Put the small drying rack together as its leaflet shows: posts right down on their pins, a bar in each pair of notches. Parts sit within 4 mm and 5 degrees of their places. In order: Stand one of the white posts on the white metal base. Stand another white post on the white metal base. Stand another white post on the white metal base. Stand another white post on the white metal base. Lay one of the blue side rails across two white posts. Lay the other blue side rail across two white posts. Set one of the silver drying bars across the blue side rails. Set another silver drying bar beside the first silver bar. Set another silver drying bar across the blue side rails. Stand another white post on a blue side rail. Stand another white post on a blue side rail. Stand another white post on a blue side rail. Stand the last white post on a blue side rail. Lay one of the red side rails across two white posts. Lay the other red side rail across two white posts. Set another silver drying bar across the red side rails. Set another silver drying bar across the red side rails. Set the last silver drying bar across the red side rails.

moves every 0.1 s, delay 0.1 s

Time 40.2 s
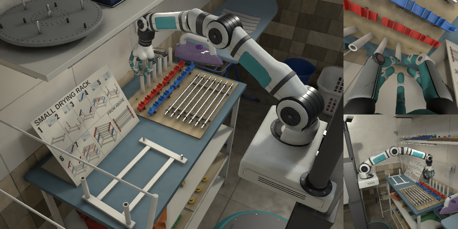C541 R458726583483599502413486452033t500476646i523493646m514520646r485520646l477492647e539639513

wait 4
R501499499
hold
hold
R501508499
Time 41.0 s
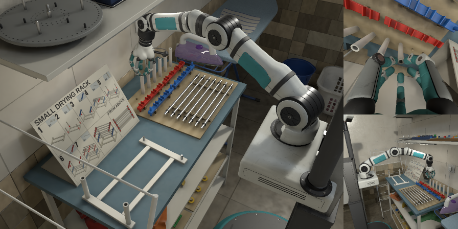C541 R458726583483599502413486452033t500476646i523493646m514520646r485520646l477492647e539639513

R501518499
R501524499
R501524499t500501501i500500501r501499501l502501500
R501520499t500504501i496501501m498497501r503497501l505502500
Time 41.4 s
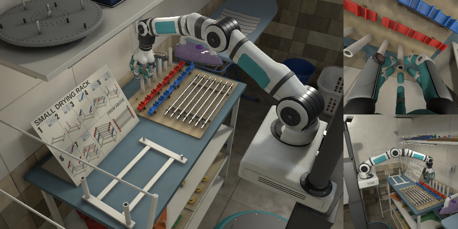C541 R458734583483599502413486452033t500476646i523493646m514520646r485520646l477492647e538642514

R501514499t500505500r503496500
R501506499t500506500i495502500m497496501r504495500l505502500
R502502499t500506499i494502499m496495499r504495499l505502499
Rt500506500i494502500m496495500r503495500l505502500
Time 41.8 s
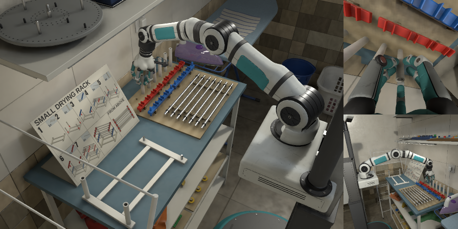C541 R458740583483599502413486452023t500481647i519494647m512517647r489516647l482494647e538644514

R501499500t500506500i495502500m496495500r503495500l505502500
Rt500505500i495501500m497496500r503496500l505501500
Rt500502499i498500499m498498499r502498499l502501499
R501498499t500507495i489503493m493490493r507491493l510503493
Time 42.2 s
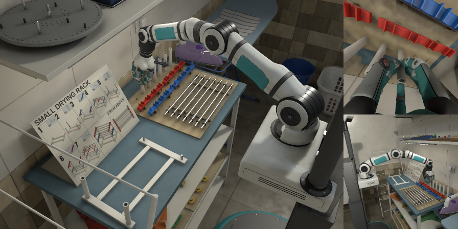C541 R458740583483599502413486452015t500486648i515496648m510513648r491513648l486495648e538644514

R501493499t500514491i481506487m488483486r512483486l519506487
R501486499t500518488i476508483m485479482r515479482l524508483
R501480499i477507485m485480484r514480484l522508485
R501478495t500517490m485482485l521509485
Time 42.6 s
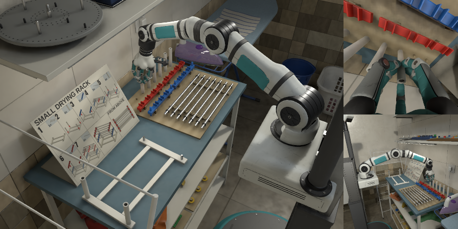C541 R458736583483599502413486452011t500487646i513496646m509511646r492511646l488495646e538642514

R502478479500499500500t500516490i478506485r514481485
R502479462
R503482452500499499500
R503487448
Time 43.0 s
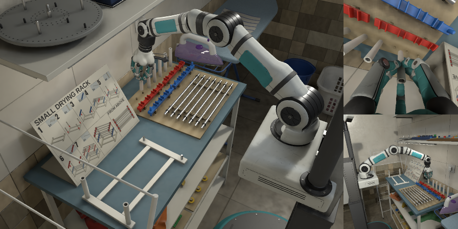C541 R458727572483599502414486451011t500487646i513496646m509511646r492511646l488495646e541627505

R504490448500498499500
R505492448500498498500
R505494448
R505497448499499499500
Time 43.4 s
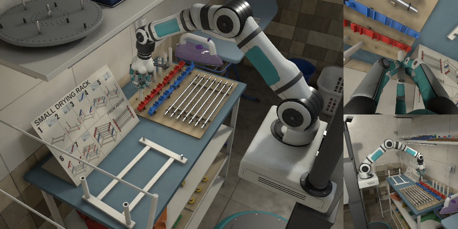C541 R460724549485599502415488449011t500487646i513496646m509511646r492511646l488495646e544614493

R506500448499498498500
R507502448i478505485m484482485l521510485
R507504449499499499500
R506507450499499499500
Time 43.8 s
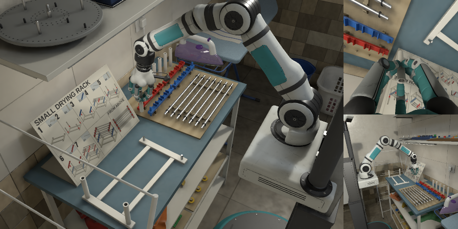C541 R462724526487599502415490448011t500487646i513496646m509511646r492511646l488495646e546607482

R506509452499499499500
R506510457499499499500
R505511467499499499500
R504511478
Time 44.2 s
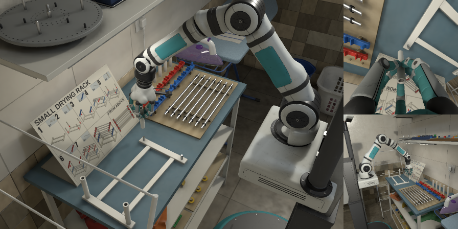C541 R464729505488599501416491447011t500487646i513496646m509511646r492511646l488495646e547604475

R502507490
hold
hold
Ri478504485m484483485r514481484l521511485
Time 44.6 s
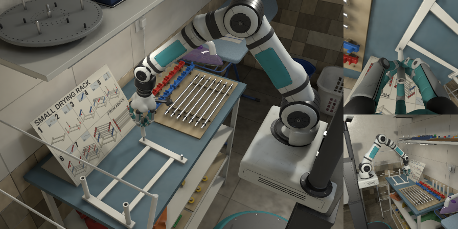C541 R464732501489599500416491446011t500487646i513496646m509511646r492511646l488495646e546605474

hold
hold
hold
R502499501
hold
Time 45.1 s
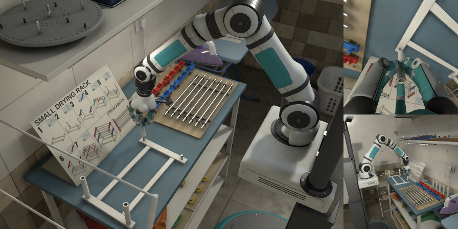C541 R464732501489599500416491446011t500487646i513496646m509511646r492511646l488496646e546605474

hold
hold
R502501501
R503503502499500501500
R503505502m483483485
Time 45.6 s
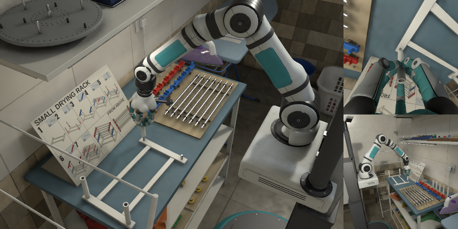C541 R465732502488599500416490446011t500487646i513496646m509511646r492511646l488496646e546605475

R502505501
R501506501
R501508501
R501509501
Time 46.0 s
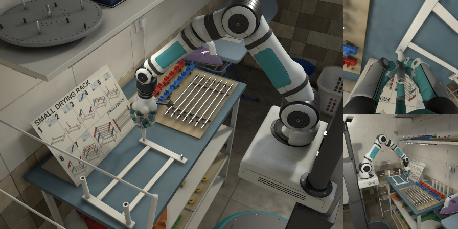C541 R465736502488599499416490446011t500487646i513496646m509511646r492511646l487496646e544606476

R501509500
R502507500
R502505500
R502503500i478504486l520512485
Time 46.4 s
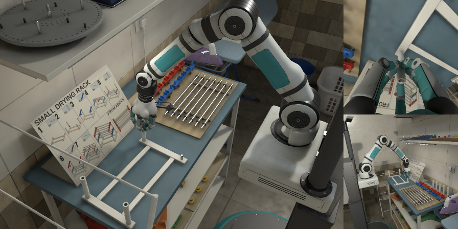C541 R465739502488599499416490446011t500487646i513496646m509511646r492511646l487496646e543608476

hold
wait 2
R501500501t500508495i488502494m491491493r508490493l511506493
R501499501t500499500i499500500m500499500r500499500l501500500
Ri501500500m500501500r499500500l499500500
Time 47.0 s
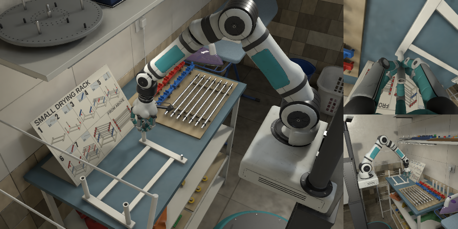C541 R465739502488599499416490446012t500487646i513496646m509512647r492512646l487496646e543608476

Rr499500500
Rt500500499i500500499m500501499r500501499l499500499
Rt500499499i501499499r500501499
Rt500495499i504498499m503504499r498504499l495499499
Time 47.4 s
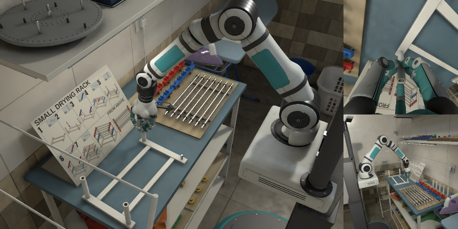C541 R465739502488599499416490446016t500485646i515496646m510513647r490513647l485495646e543608476

Rt500490500i509496500m505507500r495507500l491498500
Rt500492501i508497501
R501497500i505498501m502504501r497504501l495498501
R501492500
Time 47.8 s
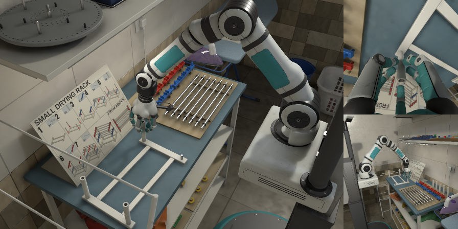C541 R465739502488599499416490446031t500477646i522493646m514519646r486519646l478493646e543608476

R502487500
R502484500
R501481501
R501479504
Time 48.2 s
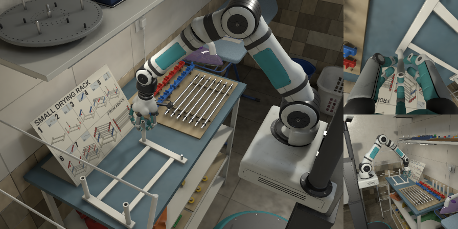C541 R465734502488599499416490446033t500476647i523492646m514520647r486520647l477492646e546605475

R501476510
R501475525
R500476539500501501500
R500480547
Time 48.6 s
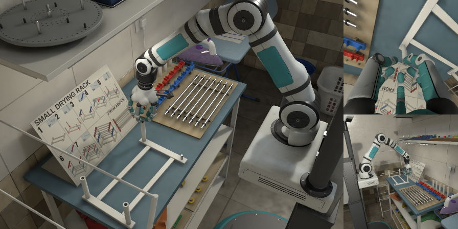C541 R465724510488599500416489447033t500476647i523492646m514520647r486520647l477492646e549603478

R500484549500501501500
R501489551500502501500
R502494551
R501498551500501501500
